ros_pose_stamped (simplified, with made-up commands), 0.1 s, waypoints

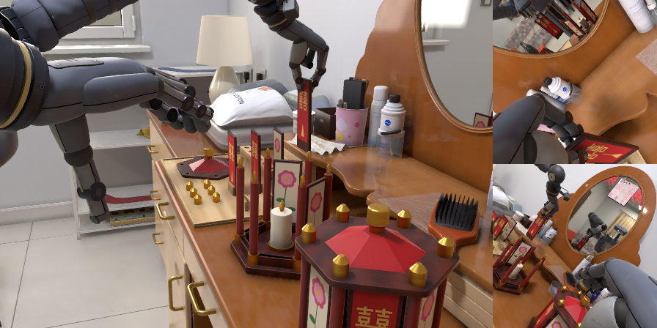R 401 -330 322, 34 37 -86, 58 64 50, 96, tips 15 -12 123, 21 106 124, 4 106 125, -13 107 122, -28 104 102. L 658 215 299, -2 17 -98, -97 -26 -2, 1, tips 15 -38 124, 24 -54 125, 6 -54 125, -10 -42 56, -22 -42 51. Base. Camera 464 -749 462, 7 94 -32, 100 -7 1
right_pose: {position: {x: 0.4009, y: -0.3302, z: 0.3222}, orientation: {x: 0.346, y: 0.901, z: 0.243, w: 0.093}}
right_gripper: {position: 0.0960}
right_thumb: {thumb_x: 0.0150, thumb_y: -0.0121, thumb_z: 0.1231}
right_index: {index_x: 0.0211, index_y: 0.1057, index_z: 0.1242}
right_middle: {middle_x: 0.0040, middle_y: 0.1063, middle_z: 0.1253}
right_ring: {ring_x: -0.0125, ring_y: 0.1067, ring_z: 0.1216}
right_little: {little_x: -0.0281, little_y: 0.1044, little_z: 0.1022}
left_pose: {position: {x: 0.6579, y: 0.2148, z: 0.2988}, orientation: {x: -0.792, y: 0.605, z: 0.062, w: 0.062}}
left_gripper: {position: 0.0010}
left_thumb: {thumb_x: 0.0150, thumb_y: -0.0381, thumb_z: 0.1243}
left_index: {index_x: 0.0242, index_y: -0.0539, index_z: 0.1255}
left_middle: {middle_x: 0.0060, middle_y: -0.0542, middle_z: 0.1253}
left_ring: {ring_x: -0.0102, ring_y: -0.0425, ring_z: 0.0559}
left_little: {little_x: -0.0219, little_y: -0.0416, little_z: 0.0511}
base: {forward: 0.0000, left: 0.0000, turn_left: 0.000}

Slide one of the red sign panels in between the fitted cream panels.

right_pose: {position: {x: 0.4016, y: -0.3297, z: 0.3224}, orientation: {x: 0.346, y: 0.901, z: 0.243, w: 0.092}}
right_thumb: {thumb_x: 0.0149, thumb_y: -0.0120, thumb_z: 0.1231}
left_pose: {position: {x: 0.6589, y: 0.1890, z: 0.3162}, orientation: {x: -0.781, y: 0.618, z: 0.066, w: 0.054}}
left_gripper: {position: 0.0000}
left_thumb: {thumb_x: 0.0163, thumb_y: -0.0547, thumb_z: 0.1184}
left_index: {index_x: 0.0221, index_y: -0.0457, index_z: 0.1225}
left_middle: {middle_x: 0.0055, middle_y: -0.0464, middle_z: 0.1214}
left_ring: {ring_x: -0.0104, ring_y: -0.0426, ring_z: 0.0557}
left_little: {little_x: -0.0215, little_y: -0.0415, little_z: 0.0512}
base: {forward: -0.0001, left: 0.0000, turn_left: 0.000}
